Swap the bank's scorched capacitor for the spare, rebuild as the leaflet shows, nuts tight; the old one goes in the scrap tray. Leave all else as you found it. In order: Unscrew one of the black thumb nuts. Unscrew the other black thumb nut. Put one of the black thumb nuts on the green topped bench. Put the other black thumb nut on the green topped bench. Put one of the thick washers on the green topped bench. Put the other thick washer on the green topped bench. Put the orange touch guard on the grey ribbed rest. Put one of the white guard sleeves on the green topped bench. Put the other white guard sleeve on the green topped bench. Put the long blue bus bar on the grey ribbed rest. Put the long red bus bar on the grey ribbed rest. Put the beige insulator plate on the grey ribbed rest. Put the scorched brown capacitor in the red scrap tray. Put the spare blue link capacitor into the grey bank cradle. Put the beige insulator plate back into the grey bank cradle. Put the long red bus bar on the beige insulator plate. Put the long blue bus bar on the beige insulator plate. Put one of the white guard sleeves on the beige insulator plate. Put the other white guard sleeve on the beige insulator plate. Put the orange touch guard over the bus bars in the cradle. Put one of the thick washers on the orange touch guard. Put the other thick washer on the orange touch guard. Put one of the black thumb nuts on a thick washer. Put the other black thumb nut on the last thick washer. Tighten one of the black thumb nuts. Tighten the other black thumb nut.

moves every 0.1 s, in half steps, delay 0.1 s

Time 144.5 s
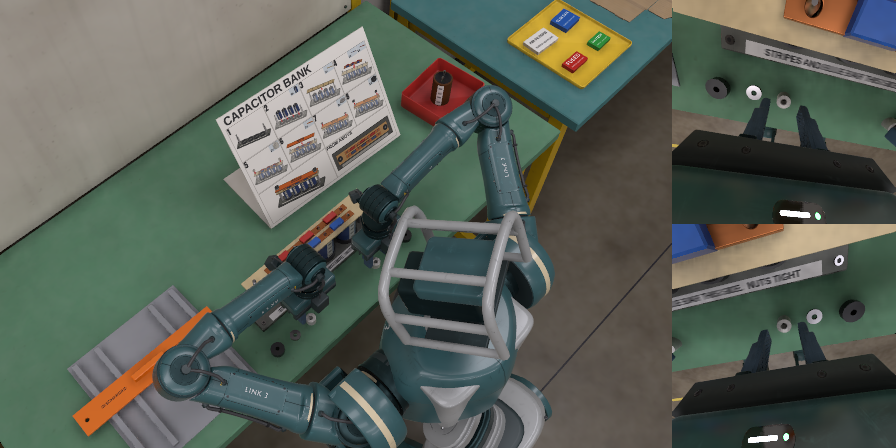C558 R512839434500600499571501570039e568771482 L476839401500600500571500570038e426775346

hold
hold
R500514500 L502516500
R500530502 L504530497
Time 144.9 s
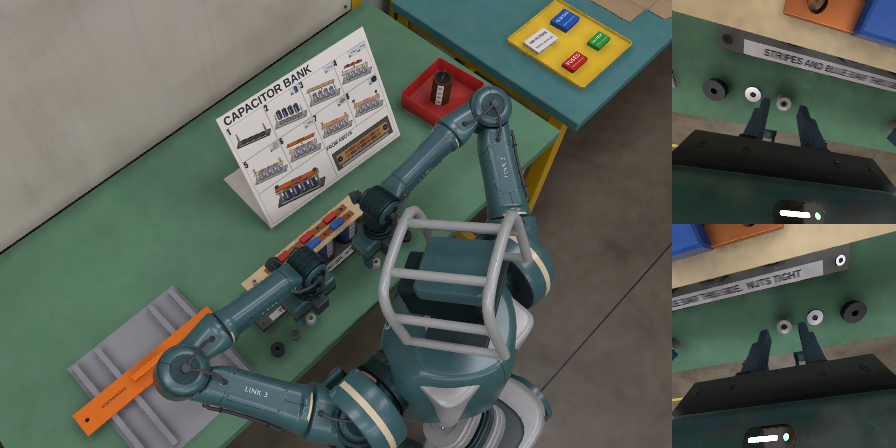C558 R512841434500600499571501570039e568772482 L476841401500600500571500570038e425776347

R500532502 L504532497
R500524500 L502524498
R500514500 L500512500
hold
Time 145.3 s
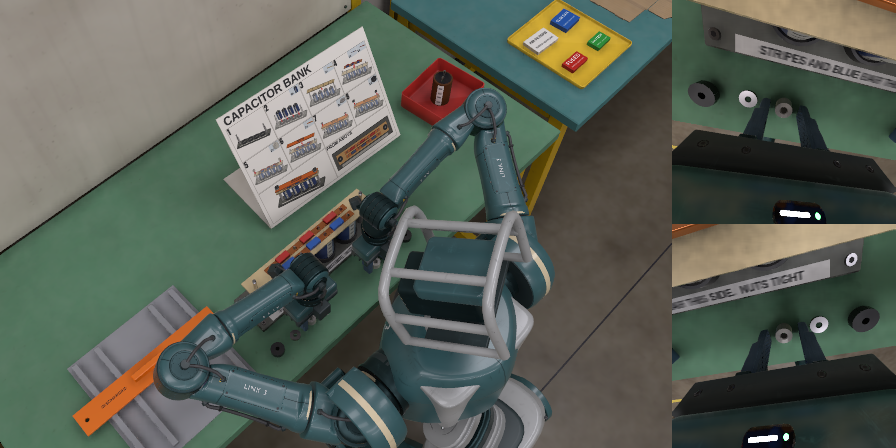C558 R512846434500600499571501570039e567775483 L477846400500600500571500570038e425779348

R500500500
R500500500502500500461 L500500500500500500462
hold
R500498500500500500500
hold
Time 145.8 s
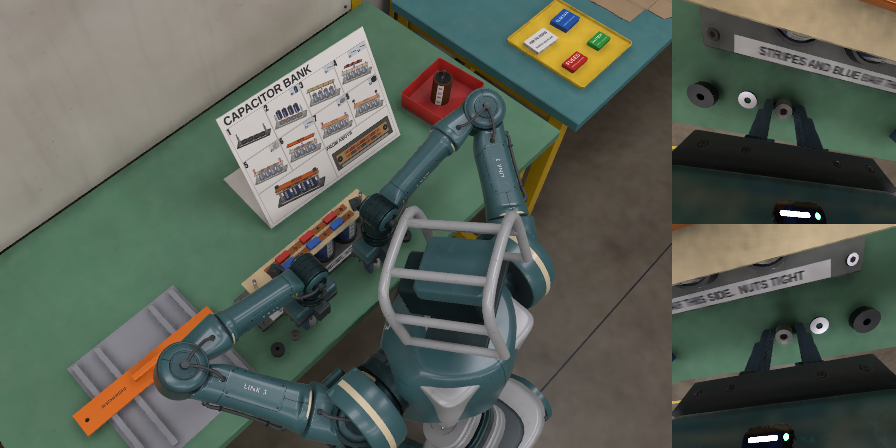C558 R512846434500600500571500570024e566775483 L477846400500600500571500570022e425779348

hold
hold
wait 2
R500484500 L500484500
R500462500 L500462500
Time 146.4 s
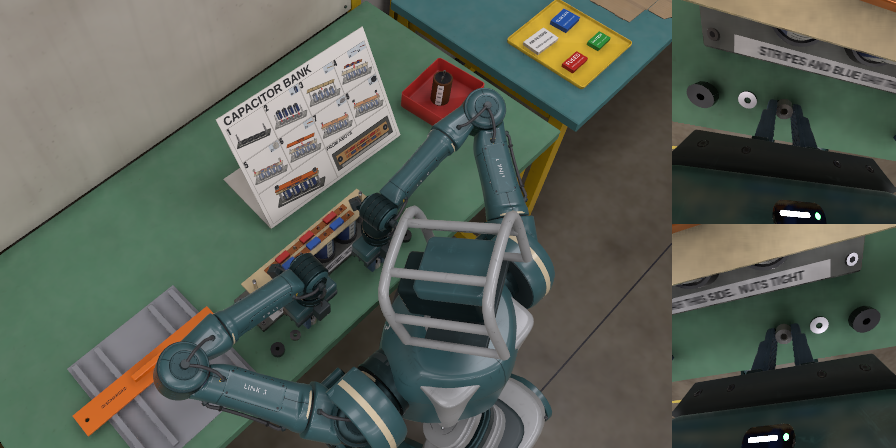C558 R512846434500600500571500570021e567774483 L477846400500600500572500570020e425778348

R500438500 L500438500e510468484
R498420500 L498422500e513462482
R498412502 L498412500e513466482
R497412509 L492412503e514470484
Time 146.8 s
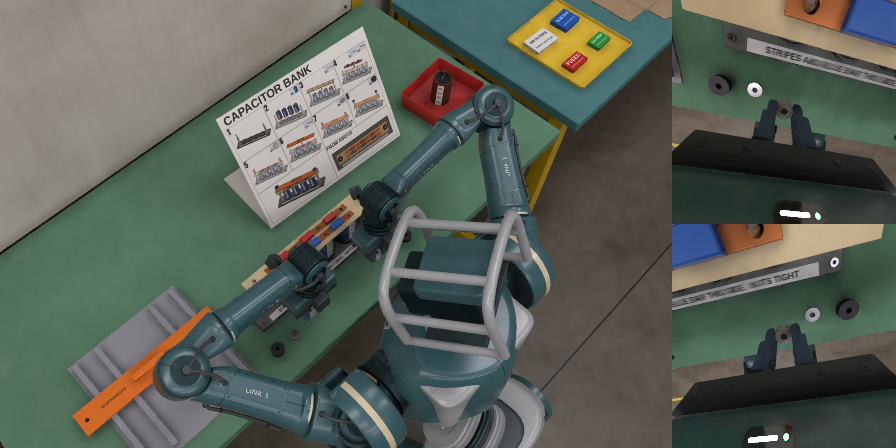C558 R511831434499600500571501570021e571768481 L476831400500600500572500570020e427771344

R493412531 L471412510e509476480
R484416557 L446414518e505486481
R476432582 L419432526498498500500e500500484
R472454597 L403454531e495508491
